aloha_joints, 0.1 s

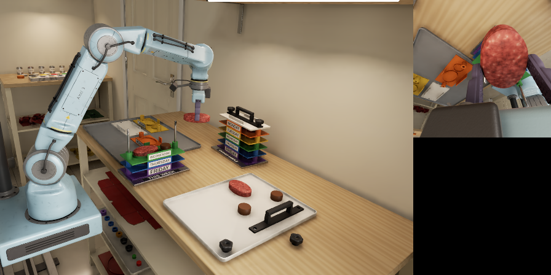R joints 19 22 13 83 -31 90 2, 558 -93 223, -1 1 -100, -57 -82 0, 57. Torso joints 468. Base. Camera -85 -985 546, 57 74 -36, 80 -60 6
[0.339, 0.385, 0.220, 1.456, -0.547, 1.577, 0.027, 0.79, 0.468, 0.000, 0.000, 0.000]

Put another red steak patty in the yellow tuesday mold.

[0.302, 0.380, 0.312, 1.442, -0.585, 1.607, -0.075, 0.66, 0.468, 0.000, 0.000, 0.000]
